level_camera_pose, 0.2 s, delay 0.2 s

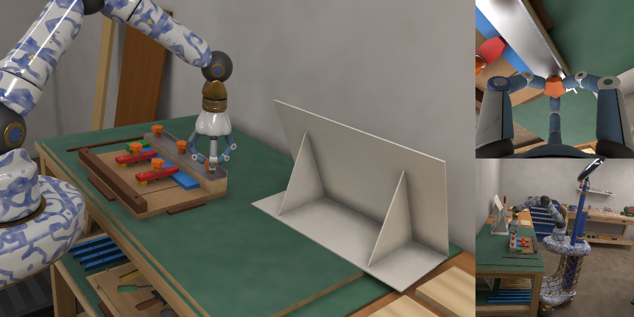R -30 504 1120, 0 100 0, 91 0 -42, 28, tips 0 -23 132, 19 10 132, -18 11 132. Base. Camera 593, 3 39 92, 100 -8 0
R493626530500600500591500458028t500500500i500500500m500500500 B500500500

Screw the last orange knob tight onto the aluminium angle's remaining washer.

R492626530500600500522500402013t500508495i487494492m512492492
